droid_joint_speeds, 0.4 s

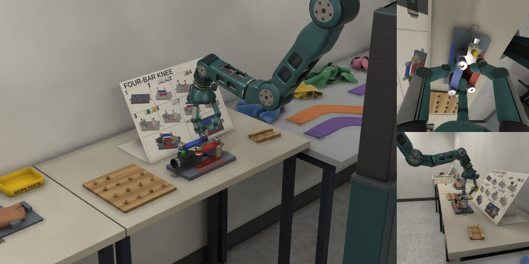R joints 4 25 79 -11 -72 -161, 558 -46 124, -11 4 -99, -92 38 12, 33, tips 0 -25 152, 21 12 152, -21 12 152. Torso joints 832. Base. Camera -677 1552 1052, 56 -71 -42, -79 -62 -1

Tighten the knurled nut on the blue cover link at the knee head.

[0.03, -0.02, -0.16, 0.06, 0.19, -0.09, 0.78, 0.000, 0.000, 0.000, 0.000, 0.000, 0.000, 0.000, 0.000, 0.000, 0.000, 0.000, 0.000, 0.000]
